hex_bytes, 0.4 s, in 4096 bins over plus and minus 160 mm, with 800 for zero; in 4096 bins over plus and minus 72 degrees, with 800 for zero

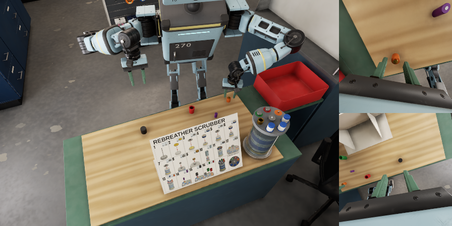R -180 717 768, 6 97 -25, -98 0 -22, 44. L 324 1020 941, 0 100 0, -98 0 19, 43. Base. Camera 1084, -4 78 62, 100 5 0

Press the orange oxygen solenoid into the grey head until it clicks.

8008008008008008009AA8038029398008018099AC800800800
